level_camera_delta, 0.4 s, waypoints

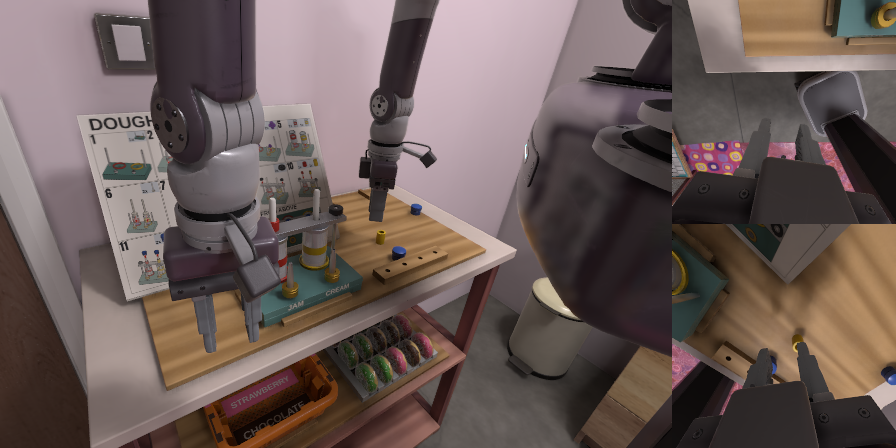R 110 336 668, -1 100 0, 6 0 100, 32. L -93 288 268, -1 100 0, 93 1 38, 33. Base. Camera 438, 3 49 87, 100 -7 0

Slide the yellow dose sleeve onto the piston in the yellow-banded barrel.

R523530519500501499500 L500500500500500499500 B501500500
